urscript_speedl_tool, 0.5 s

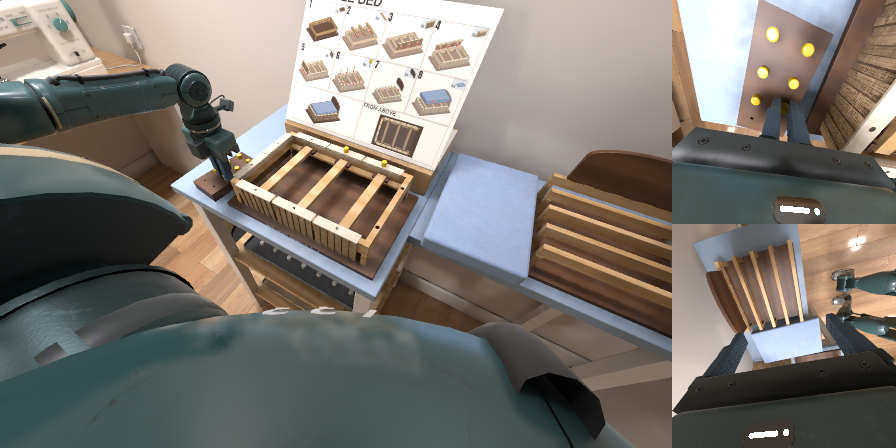R 490 116 233, 0 100 0, -52 0 -86, 110. L -269 429 494, 0 100 0, 86 0 -52, 10. Base. Head 31 52. Camera 466, 0 78 62, 100 0 0

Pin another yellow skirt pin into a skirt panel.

speedl(in_tool([0.000, 0.000, 0.000, 0.00, 0.00, 0.00]), a=5) # right
rq_move(0) # right
speedl(in_tool([0.004, 0.004, -0.103, 0.00, 0.00, 0.00]), a=5) # left
rq_move(254) # left
set_base([0.000, 0.000, 0.000])
set_head([0.00, 0.00])
